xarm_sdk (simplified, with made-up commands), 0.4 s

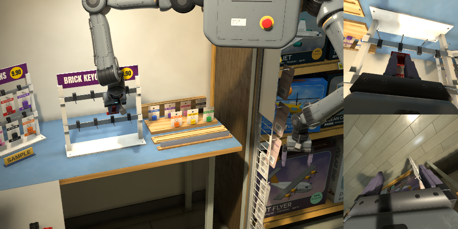R 50 -240 27, 0 0 -100, 0 100 0, 94. L 95 579 212, 53 28 -80, -47 88 1, 23. Base. Camera -1506 30 992, 89 16 -44, 17 -99 -1
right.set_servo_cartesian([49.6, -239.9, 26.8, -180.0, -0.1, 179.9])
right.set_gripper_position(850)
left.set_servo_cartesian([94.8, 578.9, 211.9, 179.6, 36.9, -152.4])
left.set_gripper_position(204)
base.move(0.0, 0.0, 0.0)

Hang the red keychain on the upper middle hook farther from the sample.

right.set_servo_cartesian([49.5, -239.9, 26.8, -180.0, -0.1, 179.9])
left.set_servo_cartesian([104.7, 584.2, 208.5, 179.6, 36.9, -152.4])
left.set_gripper_position(151)
base.move(-0.1, 0.0, 0.0)
